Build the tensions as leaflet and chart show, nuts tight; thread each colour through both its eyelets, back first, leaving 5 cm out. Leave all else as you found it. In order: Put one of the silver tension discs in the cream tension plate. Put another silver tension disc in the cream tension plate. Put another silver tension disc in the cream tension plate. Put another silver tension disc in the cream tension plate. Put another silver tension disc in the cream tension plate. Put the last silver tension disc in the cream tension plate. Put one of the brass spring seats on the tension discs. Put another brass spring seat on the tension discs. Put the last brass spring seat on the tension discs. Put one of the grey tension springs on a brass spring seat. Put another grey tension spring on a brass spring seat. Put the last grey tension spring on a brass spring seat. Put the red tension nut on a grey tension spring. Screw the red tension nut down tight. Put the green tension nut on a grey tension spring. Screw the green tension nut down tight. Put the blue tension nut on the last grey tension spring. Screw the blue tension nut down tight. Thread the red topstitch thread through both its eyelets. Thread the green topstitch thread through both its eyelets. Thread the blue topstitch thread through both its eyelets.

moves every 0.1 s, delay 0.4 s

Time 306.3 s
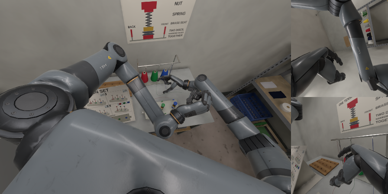C562 R529638345416553489468468589050t517501624i528591625m506544575r487540567e601599248 L561592303540501592425557533013t517474624i525433625m506456575r487460566e469570329 E522562

R487503505492513510500
R487503505492513511500
R486503506492513511500
R486503506492513510500
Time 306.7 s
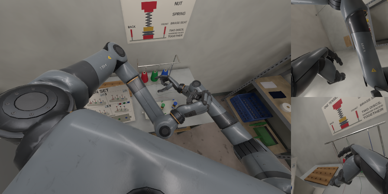C562 R523639348407538501491476597050t517501624i528591625m506544575r487540567e598603244 L561592303540501592425557533013t517474624i525433625m506456575r487460566e469570329 E522562

R486503507492513510500
R486503509492512510500
R485503511493511509500
R483503514496507505500
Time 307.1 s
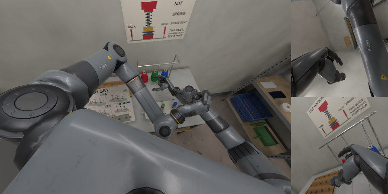C562 R517640351404524516513488598050t517501624i528591625m506544575r487540567e594606242 L561592303540501592425557533013t517474624i525433625m506456575r487460566e469570329 E522562

R481503516
R479503515
R480503512
R488501506
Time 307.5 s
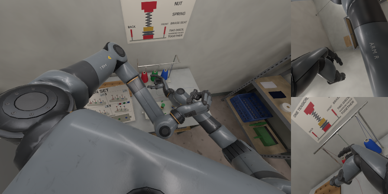C562 R511641356405513528529500596050t517501624i528591625m506544575r487540567e590608246 L561592303540501592425557533013t517474624i525433625m506456575r487460566e469570329 E522562

R496501501
hold
hold
hold
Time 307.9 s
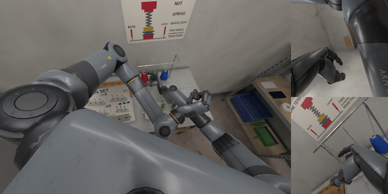C562 R503642361405513528529501596050t517501624i528591625m506544575r487540567e583609251 L561592303540501592425557532013t517474624i525433625m506456575r487460566e470570329 E522562

hold
R489501503
R479501503
R478498492
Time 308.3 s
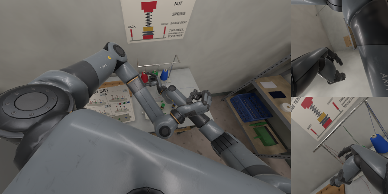C562 R503642361405514528529500596050t517501624i528591625m506544575r487540567e583609251 L561592303540501592425557533013t517474624i525433625m506456575r487460566e469570329 E522562

R484495479500500500500
R493490473500497502500
R500483473500493504500
R508476476500489506500
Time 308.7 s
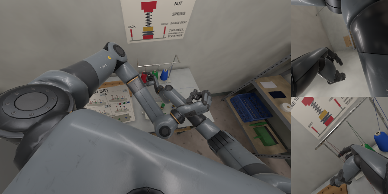C562 R496642360405514528529500596050t517501624i528591625m506544575r487540567e580608253 L561592303540501592425557532013t517474624i525433625m506456575r487460566e469570329 E522562

R515471481500485508500e518497485
R518469483500483509500e515498486
R518467483500483510500e512497488
R519468483500483510500e510497491
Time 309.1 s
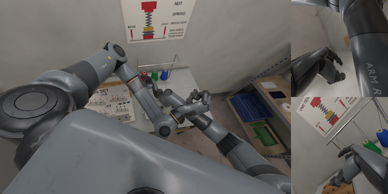C562 R495635349402509520520502598050t517501624i528591625m506544575r487540567e589606249 L561592303540501592425557533013t517474624i525433625m506456575r487460566e469570330 E522562

R519467484500483510500
R519468484500483510500
R520468485500484509500
R522466485500487508500
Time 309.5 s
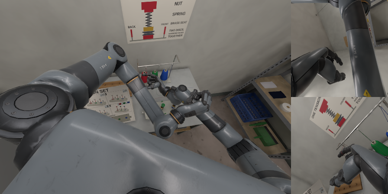C562 R503621341400495495495503600050t517501624i528591625m506544575r487540567e596605244 L561593303540501592425557533013t517474624i525433625m506456575r487460566e469570329 E522562

R524465485500490506500e510496490
R527462484
R529460483
R531458483500499501500e518489478
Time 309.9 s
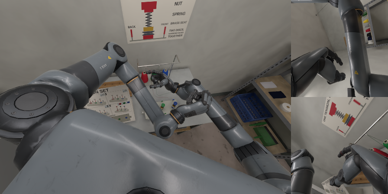C562 R512606333405483474473501596050t517501624i528591625m506544575r487540567e600602242 L561592303540501592425557533013t517474624i525433625m506456575r487460566e469570329 E522562

R532459484e515490478
R531460486e513491480
R531459486e511492481
R530461486e509492482
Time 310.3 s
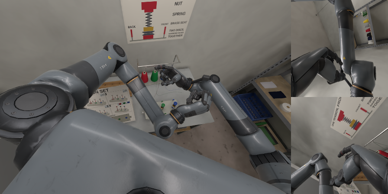C562 R524589326407481470469501595050t517501624i528591625m506544575r487540567e608598234 L561592303540501591425557533013t517474624i525433625m506456575r487460566e469570329 E522562

R528463487e505496485
R524469489e503497488
R519475491e501499492
R513481494e498503495
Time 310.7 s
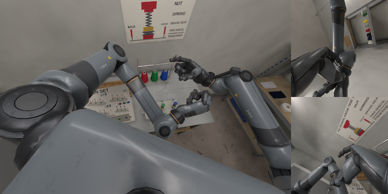C562 R538572319407481470469501595050t517501624i528591625m506544575r487540567e614593225 L561592303540501592425557533013t517474624i525433625m506456575r487460566e469570329 E522562

R509488496e497505497
R506493498e498503499
R503496499
hold
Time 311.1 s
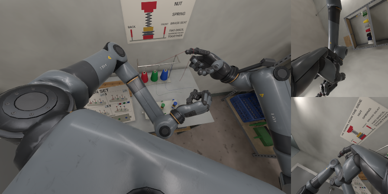C562 R546560315407481469469501595050t517501624i528591625m506544575r487540567e614592221 L561592303540501592425557533013t517474624i525433625m506456575r487460566e469570329 E522562

R500499500
hold
hold
R500500500
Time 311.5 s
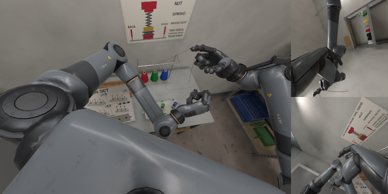C562 R548558314407480469468501595050t517501624i528591625m506544575r487540567e614593221 L561592303540501592425557533013t517474624i525433625m506456575r487460566e469570329 E522562

hold
hold
hold
hold
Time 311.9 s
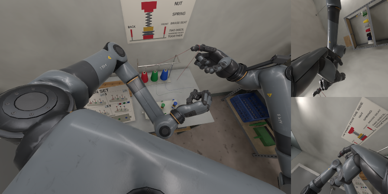C562 R548558314407480469468500595050t517501624i528591625m506544575r487540567e614593221 L561592303540501592425557533013t517474624i525433625m506456575r487460566e469570329 E522562

hold
hold
hold
hold
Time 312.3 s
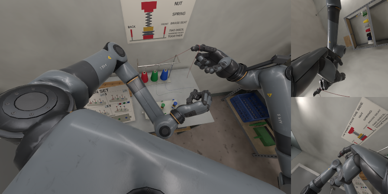C562 R548558314407480469468500595050t517501624i528591625m506544575r487540567e614593221 L561592303540501592425557533013t517474624i525433625m506456575r487460566e469570329 E522562

hold
hold
hold
hold
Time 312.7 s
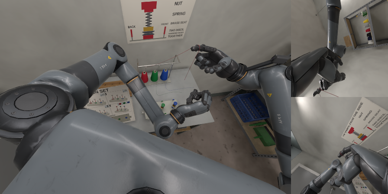C562 R548558314407480469468500595050t517501624i528591625m506544575r487540567e614593221 L561592303540501592425557533013t517474624i525433625m506456575r487460566e469570329 E522562

hold
hold
hold
hold
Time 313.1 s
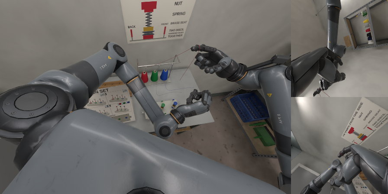C562 R548558314407480469468500595050t517501624i528591625m506544575r487540567e614593221 L561592303540501592425557533013t517474624i525433625m506456575r487460566e469570329 E522562

hold
hold
hold
hold
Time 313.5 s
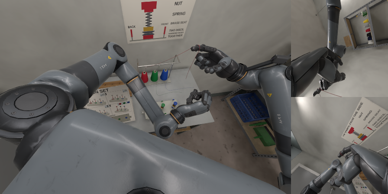C562 R548558314407480469468500595050t517501624i528591625m506544575r487540567e614593221 L561592303540501592425557533013t517474624i525433625m506456575r487460566e469570329 E522562

hold
hold
hold
hold
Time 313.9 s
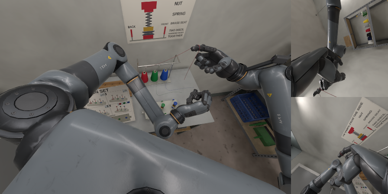C562 R548558314407480469468500595050t517501624i528591625m506544575r487540567e614593221 L561592303540501592425557533013t517474624i525433625m506456575r487460566e469570329 E522562

hold
hold
hold
hold
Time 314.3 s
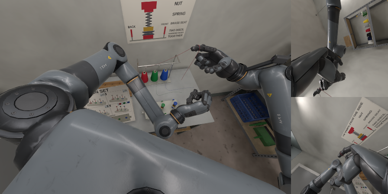C562 R548558314407480469468500595050t517501624i528591625m506544575r487540567e614593221 L561592303540501592425557533013t517474624i525433625m506456575r487460566e469570329 E522562

hold
hold
hold
hold
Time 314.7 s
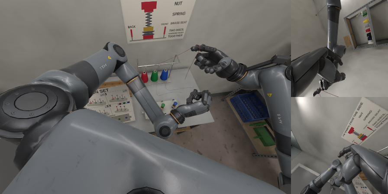C562 R548558314407480469468500595050t517501624i528591625m506544575r487540567e614593221 L561592303540501592425557533013t517474624i525433625m506456575r487460566e469570329 E522562

hold
hold
hold
hold
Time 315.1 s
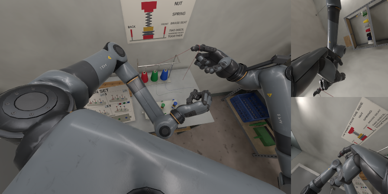C562 R548558314407480469468500595050t517501624i528591625m506544575r487540567e614593221 L561592303540501592425557533013t517474624i525433625m506456575r487460566e469570329 E522562

hold
hold
hold
hold
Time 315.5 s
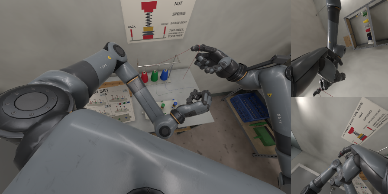C562 R548558314407480469468500595050t517501624i528591625m506544575r487540567e614593221 L561592303540501592425557533013t517474624i525433625m506456575r487460566e469570329 E522562

hold
hold
hold
hold
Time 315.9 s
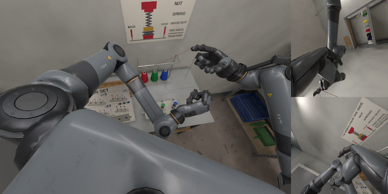C562 R548558314407480469468500595050t517501624i528591625m506544575r487540567e614593221 L561592303540501592425557533013t517474624i525433625m506456575r487460566e469570329 E522562

hold
hold
hold
hold
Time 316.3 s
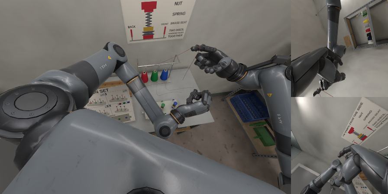C562 R548558314407480469468500595050t517501624i528591625m506544575r487540567e614593221 L561592303540501592425557533013t517474624i525433625m506456575r487460566e469570329 E522562

hold
hold
hold
hold
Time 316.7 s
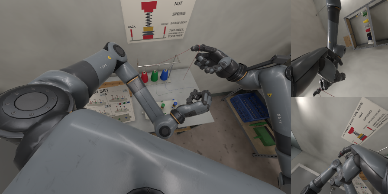C562 R548558314407480469468500595050t517501624i528591625m506544575r487540567e614593221 L561592303540501592425557533013t517474624i525433625m506456575r487460566e469570329 E522562

hold
hold
hold
hold
